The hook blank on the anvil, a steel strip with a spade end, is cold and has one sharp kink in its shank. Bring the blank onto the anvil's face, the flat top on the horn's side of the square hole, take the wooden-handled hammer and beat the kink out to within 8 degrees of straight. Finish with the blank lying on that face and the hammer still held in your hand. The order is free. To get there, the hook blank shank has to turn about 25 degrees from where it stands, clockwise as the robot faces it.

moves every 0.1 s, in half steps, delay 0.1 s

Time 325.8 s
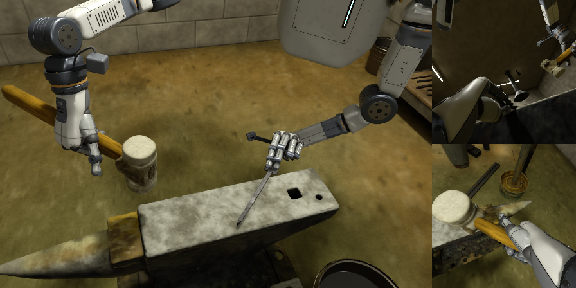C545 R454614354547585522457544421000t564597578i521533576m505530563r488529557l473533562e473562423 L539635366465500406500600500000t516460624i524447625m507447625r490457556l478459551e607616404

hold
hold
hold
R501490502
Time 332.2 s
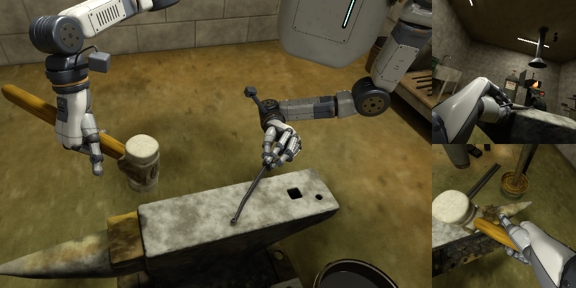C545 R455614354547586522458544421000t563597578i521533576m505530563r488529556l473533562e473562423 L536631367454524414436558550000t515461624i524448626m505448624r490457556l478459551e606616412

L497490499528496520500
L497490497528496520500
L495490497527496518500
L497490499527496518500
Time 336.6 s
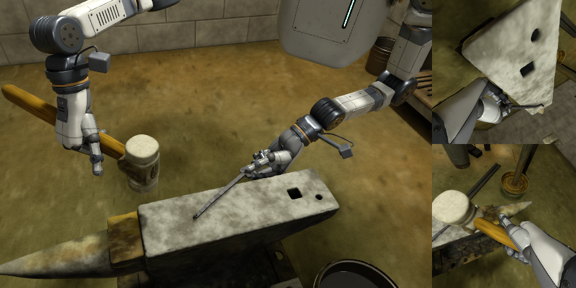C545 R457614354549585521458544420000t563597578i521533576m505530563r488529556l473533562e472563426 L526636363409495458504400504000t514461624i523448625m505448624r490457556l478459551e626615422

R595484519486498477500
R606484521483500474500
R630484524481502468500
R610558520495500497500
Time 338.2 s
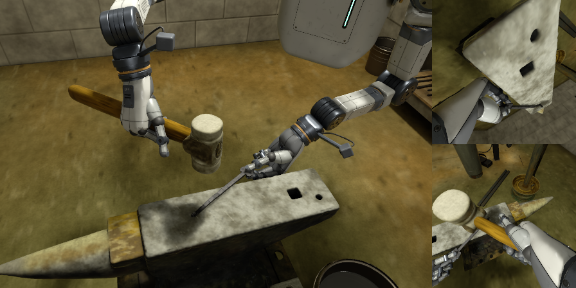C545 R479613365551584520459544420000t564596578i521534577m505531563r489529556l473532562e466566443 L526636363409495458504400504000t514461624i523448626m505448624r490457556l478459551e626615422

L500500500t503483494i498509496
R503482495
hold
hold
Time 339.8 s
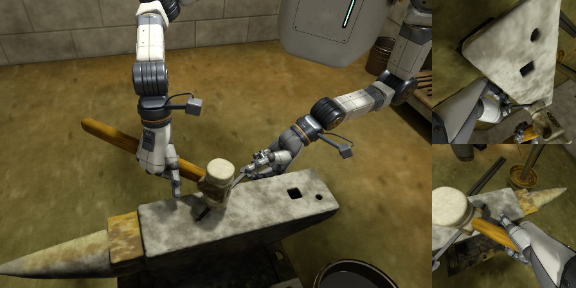C545 R488635358545587522456542421000t565597577i521530573m505529561r488529556l473533563e471574435 L526636363409495458504400504000t515461624i523448625m507448624r490457556l478459551e626614422

R489376516479500463500 Lt502482493i498508497
R501524489499500515500
R507660502525498549500
R501536508506498506500e503506484
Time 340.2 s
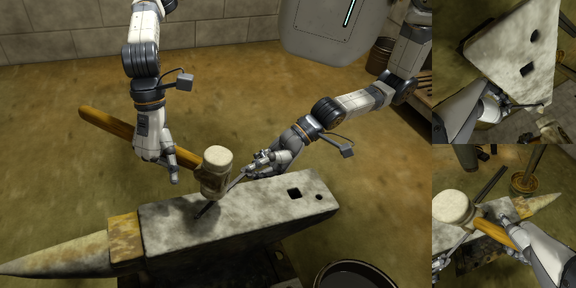C545 R488636358543588521455541421000t565596577i521530573m505529561r488529556l473533563e472575435 L526636363409495458504400504000t514461624i524448625m507448624r490457556l478459551e626614422

R486350520478500453500e464458550 Lt505482494i498508497m499507497
R464330518479502463500e465448548
R448394520494498506500
R450486532510498524500
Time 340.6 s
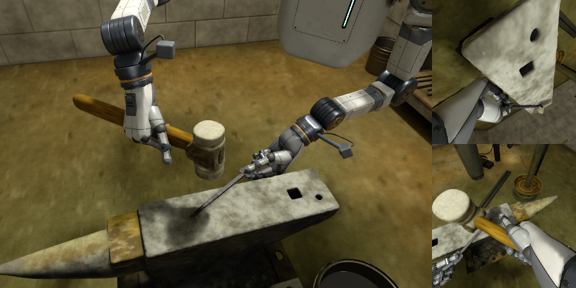C545 R481612363554583517460542419000t565596578i521534577m505531563r489529557l473532562e466566443 L526636363409495458504400504000t515461624i524447625m507447625r490457556l478459551e626614422

R475498513503500509500
hold
hold
R499490498494500496500 L501486502497500486500
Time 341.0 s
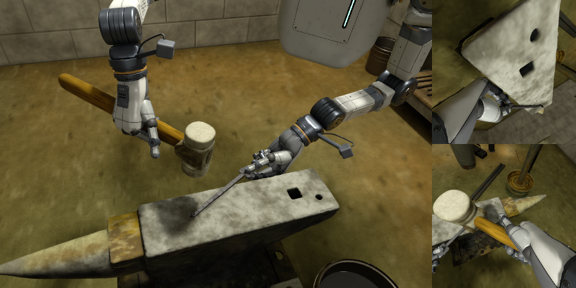C545 R478613365548585521457543421000t564596578i521534577m505531563r489529557l473532562e466565442 L526636363409495458504400504000t515461625i524448625m507447625r490457556l478459551e626614422

L501472502494500470500
L503468501491498467500
L503480501492498477500
hold
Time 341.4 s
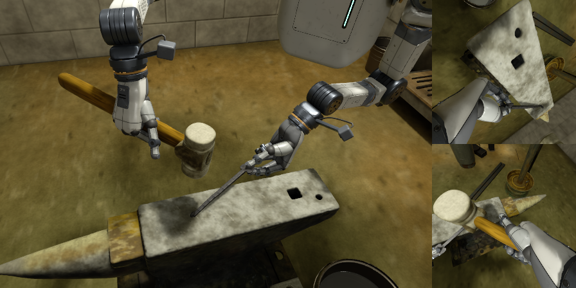C545 R478613365548585521457544421000t564596578i521534577m505531563r489529557l473532562e466565442 L526632363410511458483402509000t515461625i524447625m507447625r490457556l478459551e619615424

hold
hold
hold
Lt504484493m499509495
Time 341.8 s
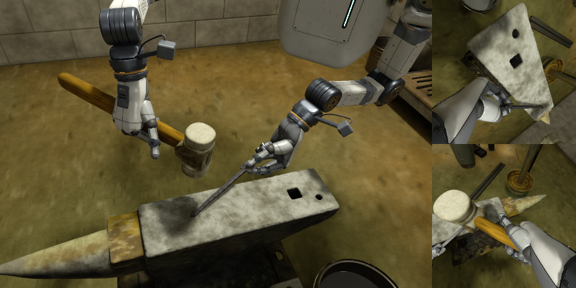C545 R478613364548585521457544421000t564596578i521534577m505531563r489529557l473532562e466565442 L526631363410512458483402509000t515461625i524447625m507447625r490457556l478459551e618615424

Le511502482
Le518502471
hold
L503492501497502492500e499502485
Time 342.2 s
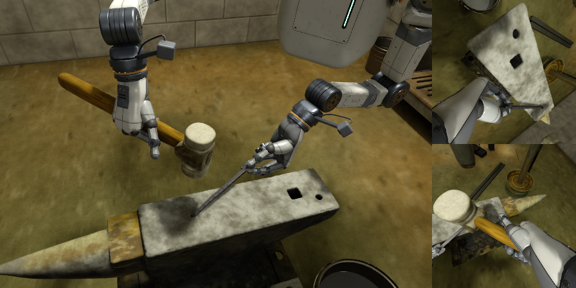C545 R478613365548585521457544421000t564596578i521534577m505531563r489529557l473532562e466565442 L526632363410512458483402509000t515461624i524448625m507448624r490457556l478459551e620616420

L503488501492502484500e487502487
L504484501490502478500e485502482
L503484503490502478500e482502479
L503484503490502478500e483504474
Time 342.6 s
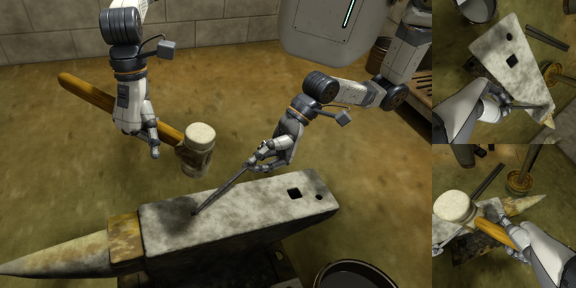C545 R478613365548585521457544421000t564596578i521534577m505531563r489529557l473532562e466565442 L527629363412522458469406516000t515461624i524448625m507448624r490457556l478459551e618616416

L503484503490502476500e481502475
L505486503487502475500e482500470
L505488503485502473500e480500471
L505492503480504473500
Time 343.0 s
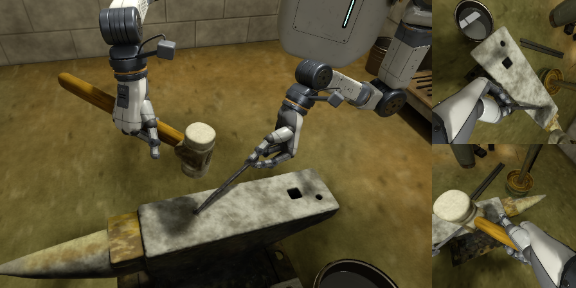C545 R478613365548585521457544421000t564596578i521534577m505531563r489529557l473532562e466565442 L528627364417535457452416525000t515461624i524448625m507448624r490457556l478459551e613616410

L505494503479506475500
L506496504479506475500
L506496504479504475500
L506496504479504475500
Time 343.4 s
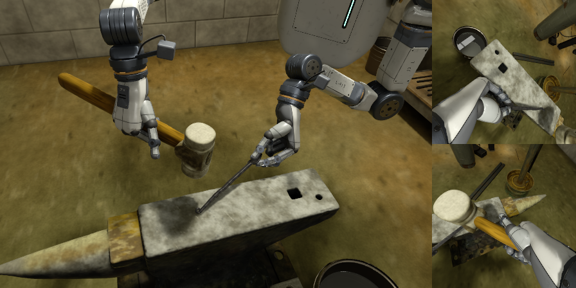C545 R478613365548585521457544421000t564596578i521534577m505531563r489529557l473532562e466565442 L529626364422543454439432540000t515461624i524448625m507448624r490457556l478459551e611616408

L505498503479506475500e490498484
L505498503476506474500e491500492
L506498504476504474500e491500510
L506498506479504475500t503484494i498509496m499508496
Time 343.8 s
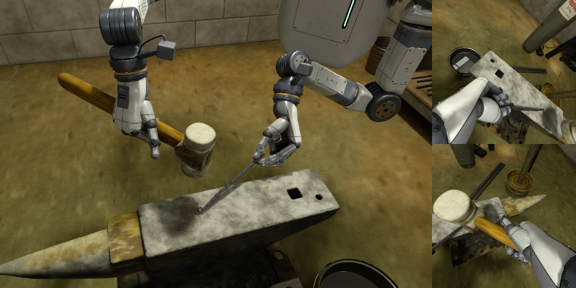C545 R478613365548585521457544421000t564596578i521534577m505531563r489529557l473532562e466565442 L531626365429549449429453553000t515461624i524448625m507448624r490457556l478459551e609616408

L506498504479506475500
L505498503479506475500e496502506
L506498504479506475500e496502518
L504500507477506476500
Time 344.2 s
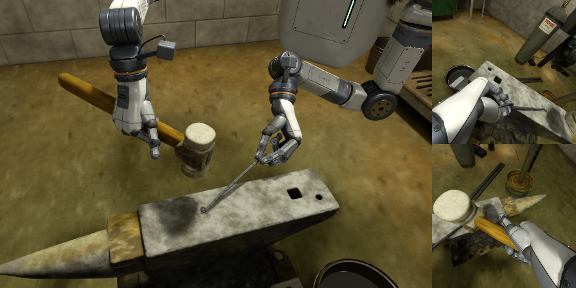C545 R478614365548585521457544421000t564596578i521534577m505531563r489529557l473532562e466565442 L532626365437553443425476562000t515461624i524448625m507448625r490457556l478459551e607616409

L504502505476504479500
L505506503476504479500
L505506503476504479500
L506506504474504479500
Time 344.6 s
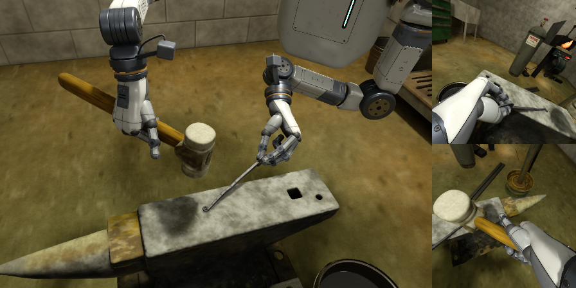C545 R478613365548585521457544421000t564596578i521534577m505531563r489529557l473532562e466565442 L533627366443552436425500566000t515461624i524448625m507448625r490457556l478459551e607616408

L506508504474504479500e504500511
L504508505474504479500e503502514
L504508505474504479500
L503508503473502477500
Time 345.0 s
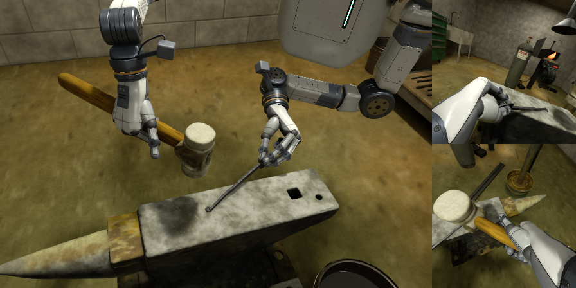C545 R478614365548585521457544421000t564596578i521534577m505531563r489529557l473532562e466565442 L534629366449546427429526566000t515461624i524448625m507448625r490457556l478459551e608616410

L505508503473502477500
L506508504474502479500
L506508504474502479500
L503508503474502479500e496500512
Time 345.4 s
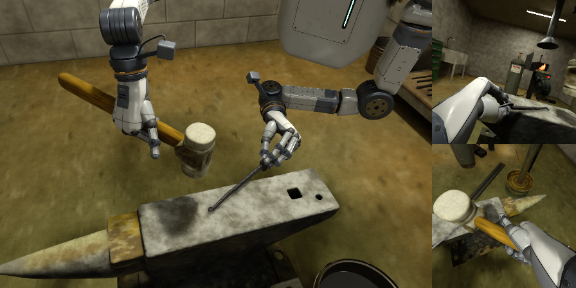C545 R478613365548585521457544421000t564596578i521534577m505531563r489529557l473532562e466565442 L535631366455538419436550559000t515461624i524448625m507448625r490457556l478459551e607616409

L503506503475500477500e496500514
L504506505477500476500
L505504503477500476500
L505502503477500476500
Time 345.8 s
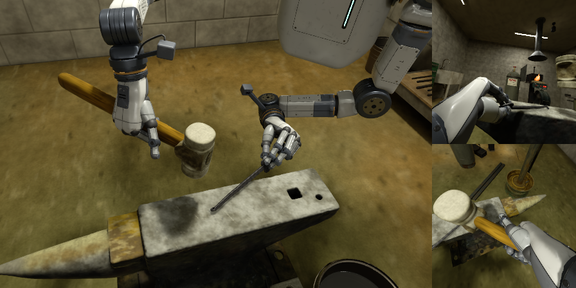C545 R478613365548585521457544421000t564596578i521534577m505531563r489529557l473532562e466565442 L536632367461530413447570548000t515461624i524448625m507448625r490457556l478459551e606616410

L505502503477500476500
L505504503479500475500
L505504503478500474500e500500506
L503504501478500474500
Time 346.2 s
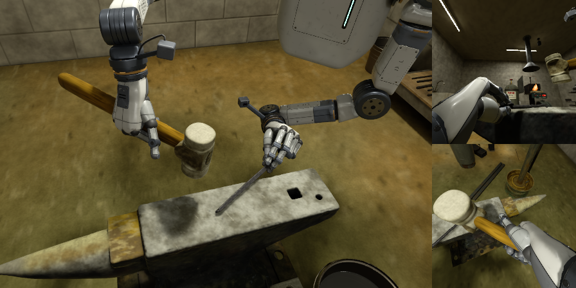C545 R478613365548585521457544421000t564596578i521534577m505531563r489529557l473532562e466565442 L537632367466521409462586534000t515461624i524448625m507448625r490457556l478459551e605616409

L503504501479500475500m498509495
L502504499477500476500
L501504497477500476500
L501504497477500476500
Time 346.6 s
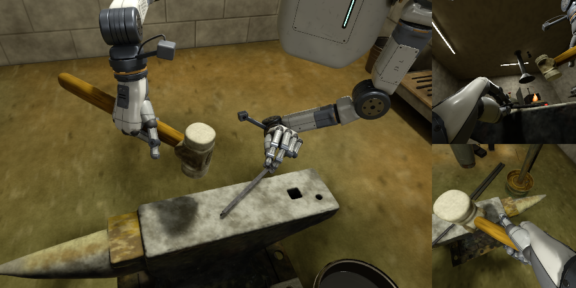C545 R478613365548585521457544421000t564596578i521534577m505531563r489529557l473532562e466565442 L538633366469511406479596518000t515461624i524448625m506448624r490457556l478459551e604616408

L501506497477498476500
L501508497480498479500
L501506497484500484500
L500504500490500491500
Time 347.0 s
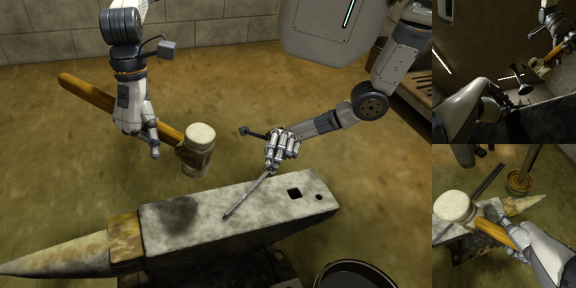C545 R478613365548585521457544421000t564596578i521534577m505531563r489529557l473532562e466565442 L538634366471501404494600503000t515461624i524448625m506448624r490457556l478459551e603615406

hold
hold
R550488498487498481500 L502500499500500500500
R602484497483498470500
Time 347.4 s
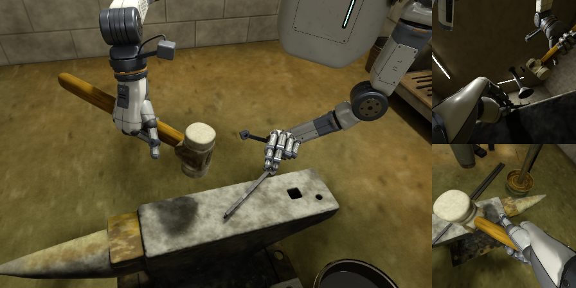C545 R481613364551584520458544420000t564597578i521534577m505531563r489529557l473532562e466565443 L538634366471500404496600501000t515461624i524448625m506448624r490457556l478459551e602615406

R628482497482498466500
R613500498487500475500
R575596496506500511500
R534700495526500550500e549558414
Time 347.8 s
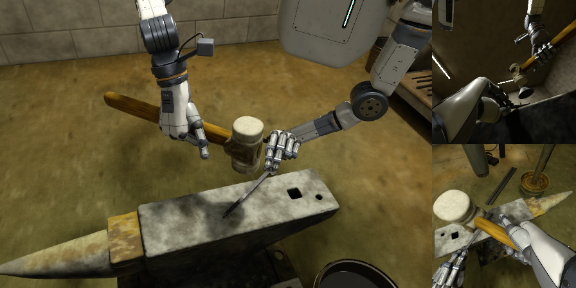C545 R505621363556580519463545419000t565596578i521533576m505530563r489529556l473532562e469572440 L538634366471500404496600501000t515461624i524448625m506448624r490457556l478459551e602615406

R506636500517500537500
R494434506485498480500
R483348525478498453500
R495446497488500489500 L498498501
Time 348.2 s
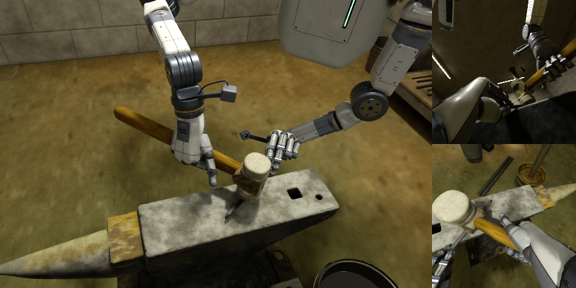C545 R505622364558579519463546419000t564597578i521534577m505531563r489529557l473532562e468572441 L538634366471500404496600501000t516461624i524448625m506448624r490457556l478459551e602616406

R510630492519498542500
R506642506523498537500e536538437 L499502498
R495436504487500479500e484478520 Lt502485495i497510496
R465328520476500449500e457446567
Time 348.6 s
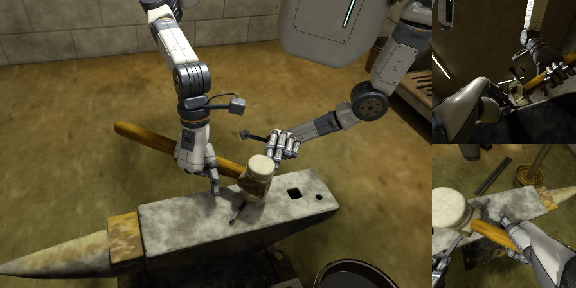C545 R505631364551583523459547422000t564597578i521533577m505530563r489529556l473533562e470574438 L538634366471500404496600501000t516461624i524448625m506448625r490457556l478459551e602615406

R403344493480500471500 L498500501
R335432486497498509500 L501498502
R324500492512502523500
R404494492504502511500
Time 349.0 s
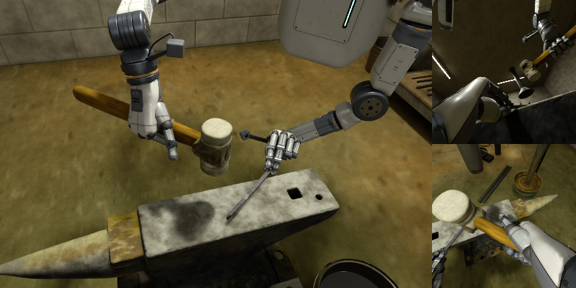C545 R477614363552583522460546421000t564597578i521534577m505530563r489529556l473532562e467566440 L538634366471500404496600502000t516461624i523448625m506448624r490457556l478459551e602615406

hold
Lt501484494
R499488498
hold
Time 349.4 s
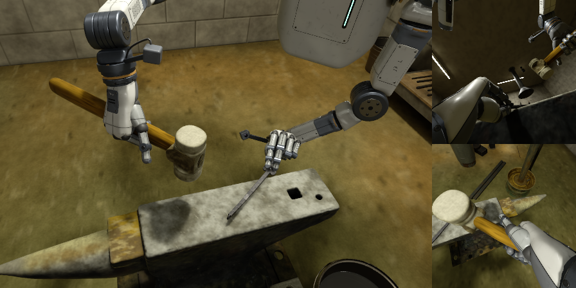C545 R474614362550584523459546422000t564597578i521533577m505530563r489529556l473532562e467565438 L538634366471500404496600502000t516461624i523448625m506448624r490457556l478459551e602615406

hold
R498488501
hold
R499488498
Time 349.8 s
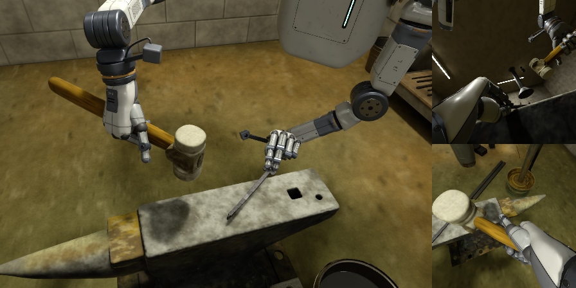C545 R474613363549584523459546421000t564597578i521533577m505530563r489529556l473532562e467565439 L538634366471500404496600501000t516461624i523448625m506448624r490457556l478459551e602615406

hold
hold
R562488502488500483500
R623486503483500474500
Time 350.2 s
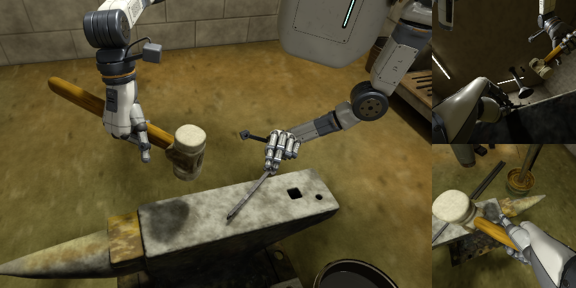C545 R478613362552583521459546421000t563597578i521534577m505530563r489529556l473532562e467565440 L538634366471500404496600502000t516461624i523448625m506448624r490457556l478459551e602615406

R656484504481496468500e499518517 Lt500484494
R639502504483500476500
R590600503504500513500
R536706500527500554500
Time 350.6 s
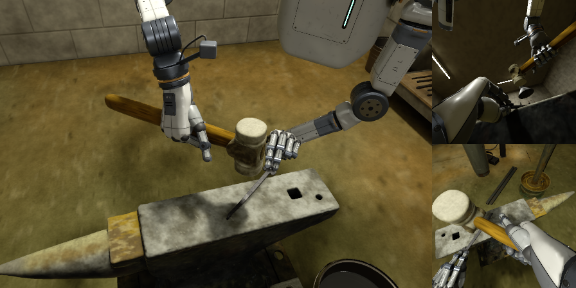C545 R506621362556581520463545419000t565596578i521533576m505530563r489529556l473532562e469571438 L538634366471500404496600501000t515461624i523448625m506448624r490457556l478459551e602615406

R503628503515502533500
R494426513485498475500
R479346513475502451500e460452562
R497464492491500492500
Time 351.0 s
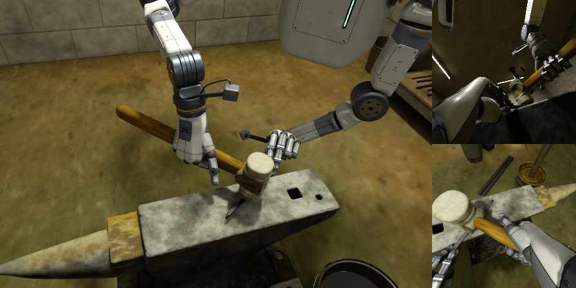C545 R506621363558579519462546420000t564597578i521534577m505531563r489529557l473532562e468571440 L538634366471500404496600501000t515461624i523448625m506448625r490457556l478459551e602615406

R515648495520498546500
R506628506520498533500
R489428512487496479500 Lt503481492i498508496m500507496
R458320519474502448500
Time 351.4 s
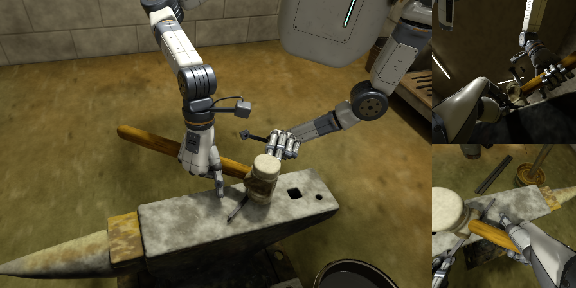C545 R506631364550583524459547422000t564597578i521533577m505530563r489529556l473533562e471575437 L538634366471500404496600501000t514461624i524448625m506447625r490457556l478459551e602615406

R411346488478502465500
R360430478494498502500e487458487 Lt502483494m499509496
R320502480511502521500e500468456
R367498482506502517500
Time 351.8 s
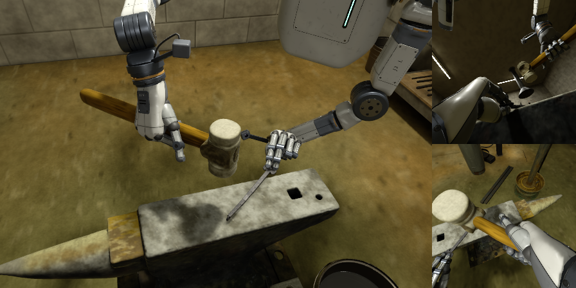C545 R480614360554582522461547421000t564597579i521533577m505530563r489529557l473532562e467565438 L538634366471500404496600502000t515460624i524447625m507447625r490457556l478459551e602615406

R442488492
R491490499
hold
hold
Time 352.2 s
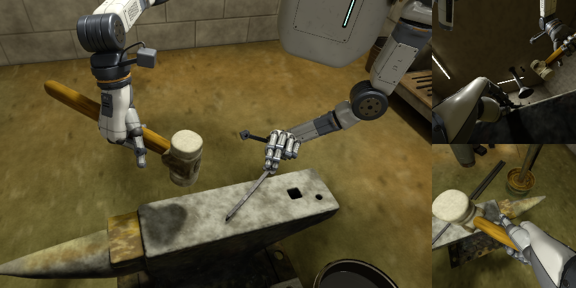C545 R473614360550584523459547422000t564597578i521533577m505530563r489529557l473532562e468564435 L538634366471500404496600502000t515460624i524447625m507447625r490457556l478459551e602615406

R541492503490500491500
R606496513486500484500
R651500521483498476500
R658500523483498474500
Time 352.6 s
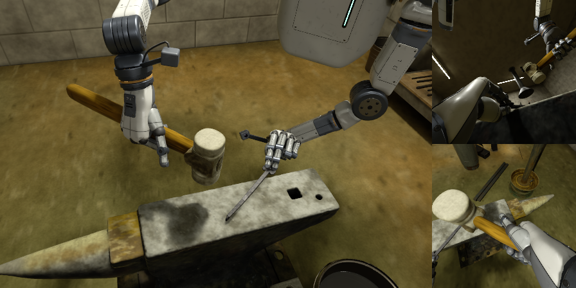C545 R492615362555581520462546420000t564597579i521533577m505530563r489529557l473532562e467568440 L538634366471500404496600502000t515460624i524447625m507447625r490457556l478459551e602615406

R613566515496498501500e514532485
R553670505518500540500e541552429
R506610504511502528500
R495412504481500468500
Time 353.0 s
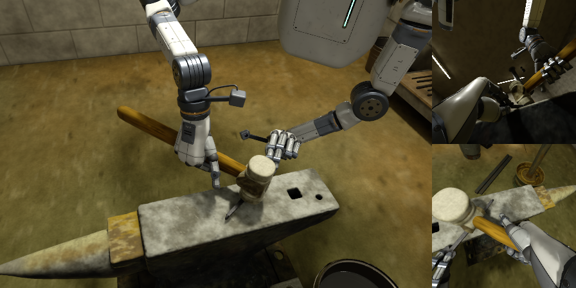C545 R507634363546586524457545422000t565597578i521531574m505530562r488529556l473533562e472575434 L538634366471500404496600502000t515460624i524447625m507447625r490457556l478459551e602615406

R491424511487500475500 Lt503483493i498509497m498510495
R502564489504500524500
R504588505513498525500
R494414506484498472500 Lt502482493m499508496
